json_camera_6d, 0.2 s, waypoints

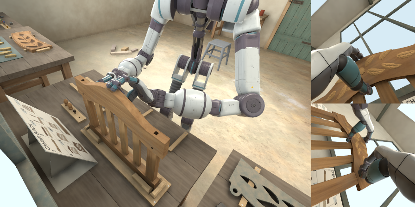R -288 -67 772, -66 46 -60, 58 -21 -79, 0, tips 22 58 151, 34 64 155, 9 60 153. L -147 -19 606, -65 47 -60, -5 76 65, 94, tips 21 2 154, 33 -112 155, 8 -112 155. Base. Camera 1465, 7 -76 -65
{"right": {"position": [-0.288, -0.067, 0.772], "rotation": [0.487, 0.865, 0.124, 0.575, -0.210, -0.791], "gripper": 0.000, "thumb": [0.022, 0.058, 0.151], "index": [0.034, 0.064, 0.155], "middle": [0.009, 0.060, 0.153]}, "left": {"position": [-0.147, -0.019, 0.606], "rotation": [-0.757, -0.454, 0.470, -0.053, 0.760, 0.648], "gripper": 0.094, "thumb": [0.021, 0.002, 0.154], "index": [0.033, -0.112, 0.155], "middle": [0.008, -0.112, 0.155]}, "base": [0.000, 0.000, 0.000]}

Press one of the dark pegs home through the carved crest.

{"right": {"position": [-0.285, -0.069, 0.773], "rotation": [0.487, 0.864, 0.126, 0.576, -0.209, -0.790], "gripper": 0.000, "thumb": [0.025, 0.082, 0.139], "index": [0.029, 0.048, 0.148], "middle": [0.007, 0.048, 0.146]}, "left": {"position": [-0.144, -0.021, 0.610], "rotation": [-0.756, -0.454, 0.472, -0.055, 0.762, 0.645], "gripper": 0.091, "thumb": [0.021, 0.003, 0.154], "index": [0.034, -0.113, 0.155], "middle": [0.008, -0.112, 0.155]}, "base": [0.001, 0.000, 0.000]}
